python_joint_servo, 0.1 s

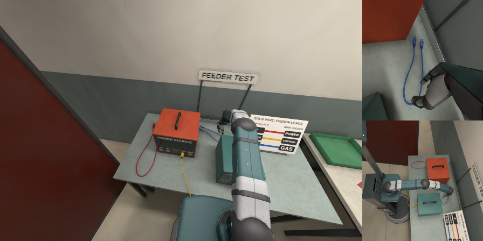R joints 2 73 56 39 -30, 709 -26 916, -35 -29 -89, 82 37 -44, 21, tips 16 21 124, 15 72 125, 6 43 74. Torso joints 797. Base. Camera 19 189 1749, 67 13 -73, 19 -98 0
arm.servo_j([0.034, 1.267, 0.980, 0.679, -0.524])
arm.gripper.move(0.021)
arm.move_thumb(0.016, 0.021, 0.124)
arm.move_index(0.015, 0.072, 0.125)
arm.move_middle(0.006, 0.043, 0.074)
torso.move(0.797)
base.move(0.000, 0.000, 0.000)

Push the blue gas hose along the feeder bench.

arm.servo_j([0.034, 1.264, 0.986, 0.672, -0.523])
arm.gripper.move(0.022)
arm.move_thumb(0.015, 0.021, 0.124)
arm.move_index(0.015, 0.072, 0.126)
